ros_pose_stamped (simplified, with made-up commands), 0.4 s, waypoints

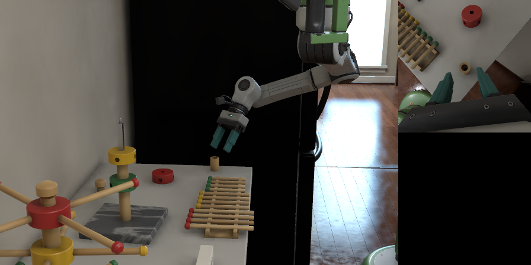R 515 -359 81, 52 31 -80, 50 -86 0, 52. Base. Camera 1017 1441 671, -22 -93 -28, -97 23 -1
pose: {position: {x: 0.5146, y: -0.3590, z: 0.0810}, orientation: {x: -0.915, y: -0.247, z: -0.308, w: 0.084}}
gripper: {position: 0.0520}
base: {forward: 0.0000, left: 0.0000, turn_left: 0.000}

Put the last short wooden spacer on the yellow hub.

pose: {position: {x: 0.5335, y: -0.3481, z: 0.0463}, orientation: {x: -0.915, y: -0.248, z: -0.307, w: 0.084}}
base: {forward: -0.0002, left: 0.0000, turn_left: 0.000}
